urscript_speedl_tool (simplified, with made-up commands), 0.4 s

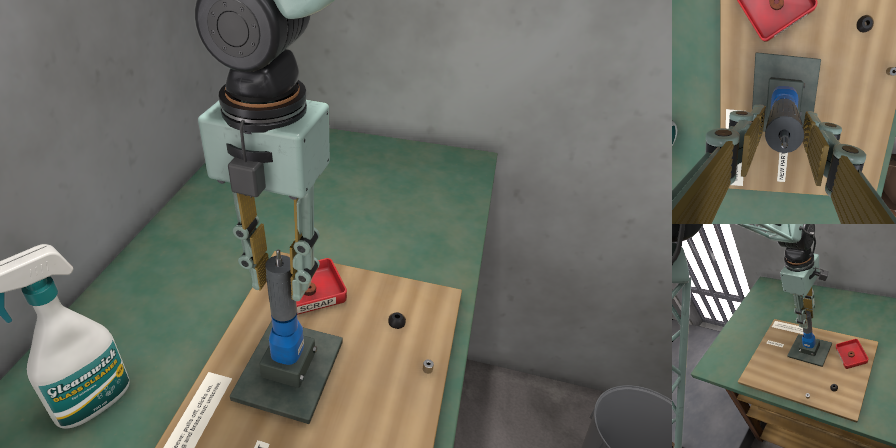R -77 499 524, 0 100 1, 94 0 -35, 45. Camera 727, 0 62 78, 100 0 0

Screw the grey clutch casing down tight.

speedl(in_tool([0.000, -0.001, -0.001, 0.01, 0.00, -1.52]), a=5)
rq_move(190)
